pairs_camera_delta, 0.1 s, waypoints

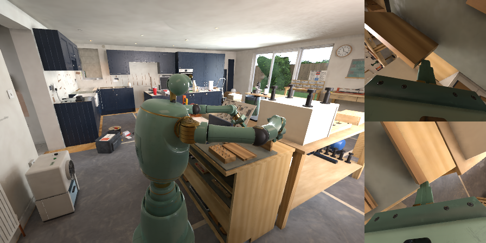R 633 129 1046, 36 59 72, 88 -47 -5, 0. L 529 59 1259, 64 76 9, -40 23 89, 0. Base. Camera 1431, -1 -95 -32

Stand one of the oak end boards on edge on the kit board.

R: position x=-3 y=-2 z=+3 rotation rx=+1.2 ry=-0.8 rz=-0.2 | L: position x=+0 y=+0 z=-5 rotation rx=-0.6 ry=+0.8 rz=-0.3 grip=+1 | base forward=+0 left=+0 turn_left=+0.0
